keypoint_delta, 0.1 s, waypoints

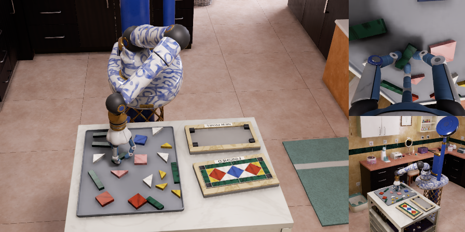R -192 1161 1253, 0 100 0, 71 0 -70, 26, tips 0 -21 147, 19 12 146, -17 11 146. Base. Camera 2001, 1 61 79, 100 -1 0

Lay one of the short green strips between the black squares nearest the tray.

R507481503511500489490500510t500505498i497497499m504496498 B500500500
